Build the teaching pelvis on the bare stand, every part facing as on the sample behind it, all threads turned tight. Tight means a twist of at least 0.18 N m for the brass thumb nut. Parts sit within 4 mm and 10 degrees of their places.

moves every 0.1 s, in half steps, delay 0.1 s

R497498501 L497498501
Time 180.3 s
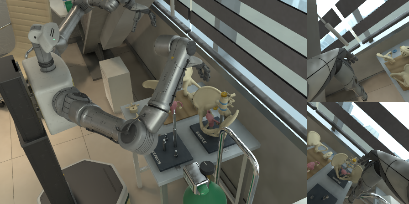C539 R526678501500600500588500548103t509490633i525612635m507613635r489613631e475673422 L477676625500600500412500452104t509510633i525388635m506387635r489387631e391653671

B500497500
B499490498
B498481496
B497470494
B496461493
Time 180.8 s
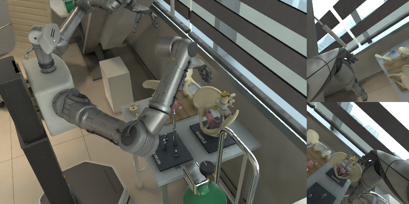C539 R528677494500600500588500547103t509490633i525612635m507613635r489613631e476673415 L480676618500600500412500453104t509510633i525388635m506387635r489387631e395653664

L500498493 B495452492
B495445490
B494439489
B493435488
B493431487
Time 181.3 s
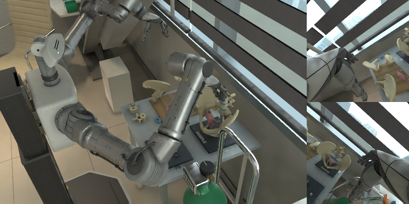C539 R538678461500600500590500544103t509490633i525612635m507613635r489613631e483673384 L494676587500600500410500456104t509510633i525388635m506387635r489387631e411653636

B493430487
B493430487
B493432487
B493434488
B494439489
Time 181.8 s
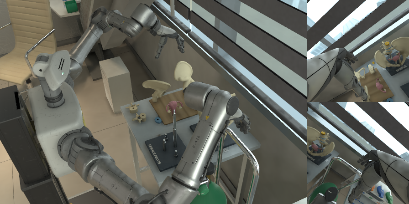C539 R548678419500600500592500540103t509490633i525612635m507613635r489613631e490673346 L510676547500600500408500460104t509510633i525388635m506387635r489387631e429653601

B495445490
B495452491
B496460493
B497469494
B498479496
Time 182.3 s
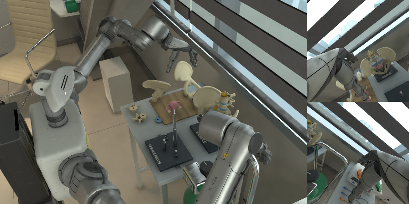C539 R554678394500600500593500537103t509490633i525612635m507613635r489613631e493673324 L519676522500600500407500463104t509510633i525388635m506387635r489387631e438654580

B499490498
hold
hold
hold
hold
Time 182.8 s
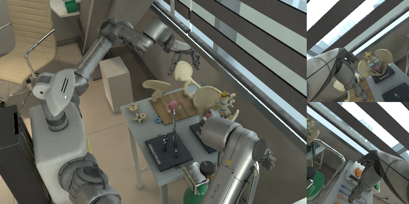C539 R554678390500600500593500537103t509490633i525612635m507613635r489613631e494673318 L521676519500600500407500463104t509510633i525388635m506387635r489387631e441654575

hold
hold
hold
hold
hold
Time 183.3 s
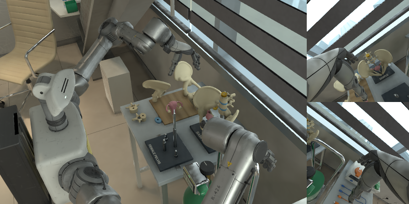C539 R555678390500600500593500537103t509490633i525612635m507613635r489613631e494673318 L521676519500600500407500463104t509510633i525388635m506387635r489387631e441653574

hold
R497496501 L497496501
R497486501e505490503 L497486501e503490499
R496470502e505474503 L496470502e503474499
R496452502e505460503 L496454502e503460499
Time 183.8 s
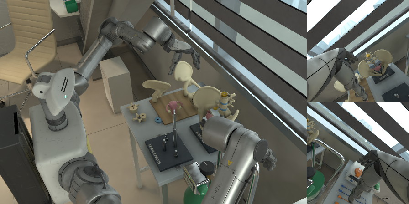C539 R555675390500600500593500537103t509490633i525612635m507613635r489613631e494671318 L521673518500600500407500463104t509510633i525388635m506387635r489387631e441651574

R494442501e508456506 L494444501e502454497
R497446501e508458506 L497446501e504454498
R497450501e507458504 L497450501e504456498
R499454502e505458503 L499456502e503458499
R497460501e502460501 L497460501e503462499
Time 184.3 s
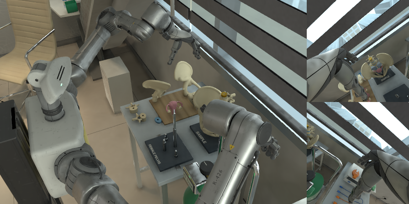C539 R555662390500600500593500537103t509490633i525612635m507613635r489613631e495659318 L521660518500600500407500463104t509510633i525388635m506387635r489387631e441639574

R496474502e499466497 L496474502e503470502
hold
hold
R497498501
hold
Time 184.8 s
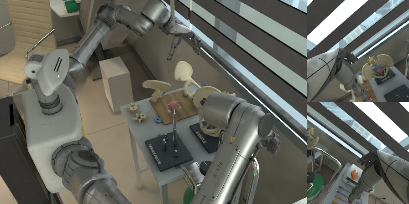C539 R555659390500600500593500537103t509490633i525612635m507613635r489613631e494654318 L521657519500600500407500463104t509510633i525388635m506387635r489387631e441635574

hold
hold
Lr500507501
Lr499535497
L497498501i501500500r499564471
Lr500555448
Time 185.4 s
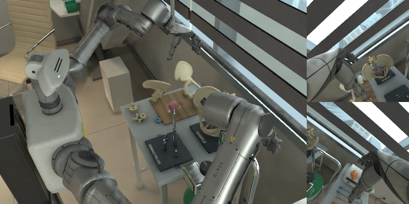C539 R555659390500600500593500537103t509490633i525612635m507613635r489613631e494654318 L521657519500600500407500463104t509510633i525388635m506387635r488414630e441635574

Lr500527448
Lr501505475
Lr501501493
Lr501500496
hold
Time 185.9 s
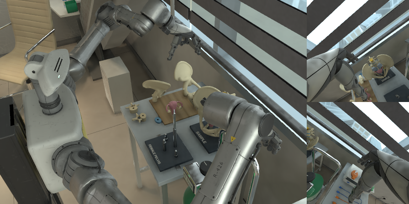C539 R555659390500600500593500537103t509490633i525612635m507613635r489613631e494654318 L521657518500600500407500463104t509510633i526388635m506387635r489457575e441635574

L502506504498500499500e500502500
L515518510495498497500e495502504
L528532519493496493500e488500507
L539546529490494491500e481498511
L545560537487492487500e474496514
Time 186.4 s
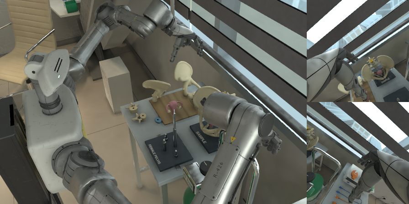C539 R555659390500600500593500537103t509490633i525612635m507613635r489613631e494655318 L525662521503600497408501462104t509510633i526388635m506387635r490457571e439634576

L547574549484492484500e469498518
L542586562481494485500e462500520
L533596576480496487500e458502522
L519600586480496487500e453504524
L503604589477496487500e450504524
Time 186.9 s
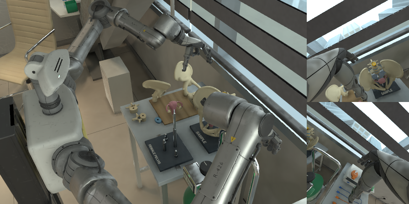C539 R555659390500600500593500537103t509490633i525612635m507613635r489613631e494654318 L537683534513598482410504456104t509510633i526388635m506387635r490457571e429634581

L486604589476498489500e448506523
L467598584476500493500e449504521
L453592577476500496500e452506518
L446580565476500496500e456506516
L445568552479502498500e463506511
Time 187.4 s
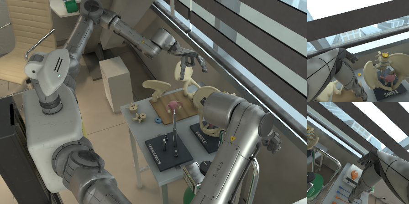C539 R555659390500600500593500537103t509490633i525612635m507613635r489613631e494655318 L532708554519591463411501455104t509510633i526388635m506387635r490457571e416635586

L451552540483502500500e476504508
L463536526487500501500e485502504
L477518513e494500501
L488506504497500501500
L496500499
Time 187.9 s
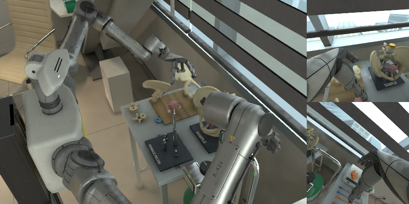C539 R555659390500600500593500537103t509490633i525612635m507613635r489613631e494655318 L523718561519586453410496456104t509510633i526388635m506387635r490457571e410635587

hold
hold
hold
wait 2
L496496499
hold
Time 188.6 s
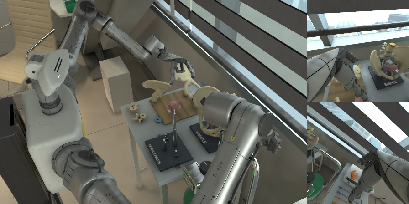C539 R555659390500600500593500537103t509490633i525612635m507613635r489613631e494655318 L523718561519586453410495456104t509510633i526388635m506387635r490457571e411635587

hold
hold
L513498516501500503500e532482485
L531502536501500506500e558466472
R498500499 L549524545501500506500e577486472
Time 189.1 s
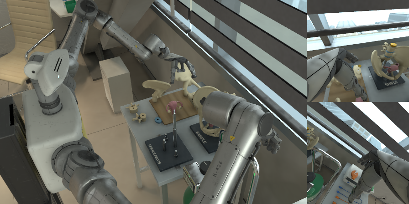C539 R554659390500600500593500537103t509490633i525612635m507613635r489613631e494654318 L525718565517586452410494456104t509510633i526388635m506387635r490457571e415631585

L559554542501498506500e582528486
L557576526500498500500e564578509
L552580513501498496500e541610525
L534566506500498493500e520608528
L522544500500498493500
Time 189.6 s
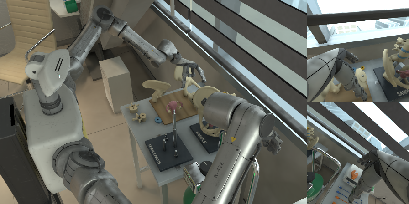C539 R555659390500600500593500537103t509490633i525612635m507613635r489613631e494654318 L539735570517586452410493456104t509510633i526388635m506387635r490457571e429648586

L509522497
hold
hold
hold
hold
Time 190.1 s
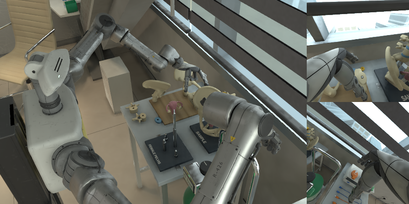C539 R555659390500600500593500537103t509490633i525612635m507613635r489613631e494654318 L541737570519586453411495455104t509510633i526388635m506387635r490457571e428653588

L497516498
L494534494498500499500
L494546494
L497544498
L498534499
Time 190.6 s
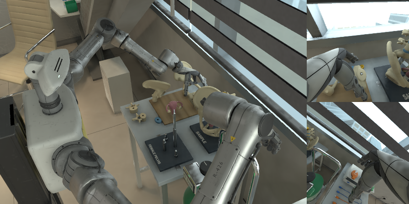C539 R555659390500600500593500537103t509490633i525612635m507613635r489613631e494654318 L540746569519586452411495456104t509510633i526388635m506387635r490457571e428662589

L497522501
L498510499
hold
hold
Lt501496501i500502501m500502500
Lt501493501i500506501m500505500
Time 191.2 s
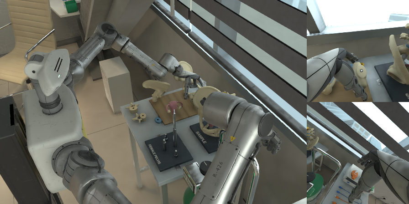C539 R555659390500600500593500537103t509490633i525612635m507613635r489613631e494654318 L541749569519586452411495455104t509510633i526388635m506387635r490457571e428665589

Lt501491500i500509500m500508500
Lt502490500i500508499m500510500
Lt502490500m500510500
Lt500502500i500498499m500510500
Lt500491501i500503501m500502500r500500499
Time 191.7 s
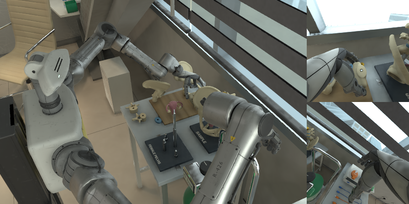C539 R555659390500600500593500537103t509490633i525612635m507613635r489613631e494654318 L540749569519586452411495455086t510500633i526398635m506399635r490457571e428665589

Lt501480501i499507502m500505500r500500497
Lt501471500i499511502m500508500r500500497
Lt501474500i499509501m500509500r500500497
Lt501474499i499510500m500510499r500500497
Lt501475499i499511500m500511499r500500497
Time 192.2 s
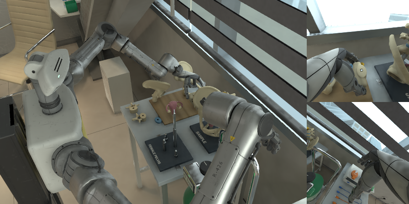C539 R554659390500600500593500537103t509490633i525612635m507613635r489613631e494654318 L540749569519586452411495455083t511498634i526399636m506400635r490457566e428665589

Lt501475499r500500497
L497496501t501475500i499510501r500499497
L497484501t501474500r500499497
L498468499t501475500
L498448499t500475499r500499498
L497434498500502500500t500475499
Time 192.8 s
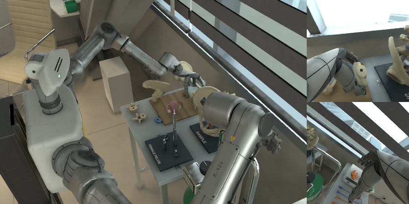C539 R555659390500600500593500537103t509490633i525612635m507613635r489613631e494654318 L540746569519586452411495455083t511499634i526399636m506400635r490456562e428663589

L488428497500506500500t500475499r499499499
L476432489502512501500t500476500i499511501r499499499e498418482
L459438479503522502500t500476500e485432487
L444444462502532504500t500476499e468462500
L435444442501544506500t500476499e458492512
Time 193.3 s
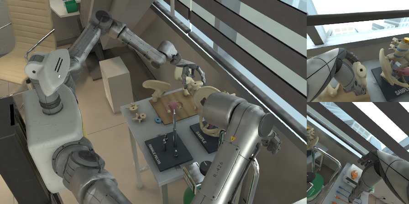C539 R555659390500600500593500537103t509490633i525612635m507613635r489613631e494655318 L535729566514586451406496465083t511498634i526399636m506399635r489454560e423644587

L433440424501554506500t500476499e460512516
L438438410499562504500t500476499m501511499e475516512
L446442401499566504500t500476499e499516504
L455448395499568504500t499476500e527512496
L465454392498570503500t499477500
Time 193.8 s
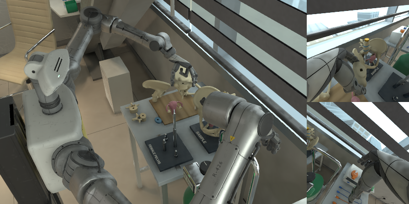C539 R554659390500600500593500537103t509490633i525612635m507613635r489613631e494655318 L519715546487587452401493513083t511497634i526398636m507399635r489454560e418646589

L473460390496570502500t499477500
L479468389496570499500t499476499
L482474387496568499500t499476499e586518469
L484478385494568498500t499476499e595516460
L487480390495564497500t499477499e593516455
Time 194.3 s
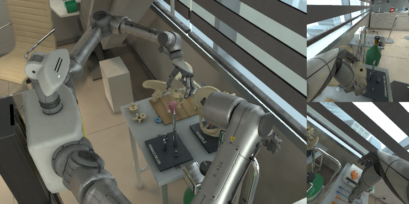C539 R555659390500600500593500537103t509490633i525612635m507613635r489613631e494655318 L513707521464586465422493563083t511497634i526398636m507399635r489454560e431648585

L488488403496554495500t499477499e583516455
L491500431497538498500t499477499
L492510461498522499500t499477500
L496514485498510499500t499477500
Lt499477500
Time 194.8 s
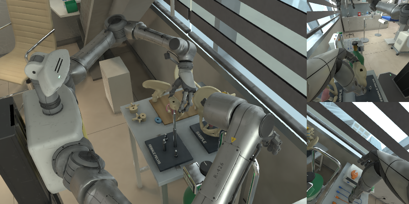C539 R555659389500600500593500537103t509490633i525612635m507613635r489613631e494654318 L510706500454587480455496589083t511498634i526398636m507399635r489454560e448652576

Lt499476499
Lt499476499
Lt499476499
Lt499477499
Lt499477499
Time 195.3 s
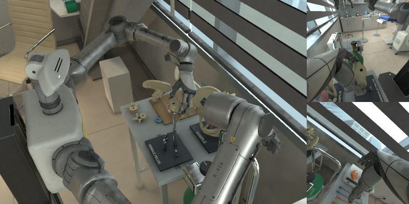C539 R555659390500600500593500537103t509490633i525612635m507613635r489613631e494654318 L510707500454587480455497589083t511497634i526398636m507399635r489454560e449652576

Lt499477500
Lt499477500
Lt499477500
Lt499476499
L496498502t499476499
Lt499476499
Lt499477499
Lt499477499
Lt499477500
L499500502t499477500
L499504502t499477500
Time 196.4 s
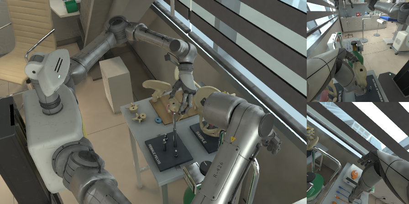C539 R555659390500600500593500537103t509490633i525612635m507613635r489613631e494654318 L510707500454587480455497589083t511498634i526398636m507399635r489454560e448652576

L501508503503498499500t499476499
L499510502t499476499
L497510501t499476499
L496512502t499477499
L498512503t499477499
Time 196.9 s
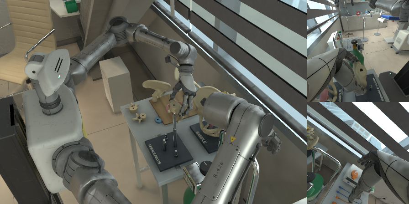C539 R555659390500600500593500537103t509490633i525612635m507613635r489613631e494654318 L511710501454587481454496589083t511497634i526398636m507399635r489454560e449654576

Lt499477500
Lt499477500
Lt499477500
Lt499476499
Lt499476499
Lt499476499
L497500501t499477499
L497510501t499477500m500512500
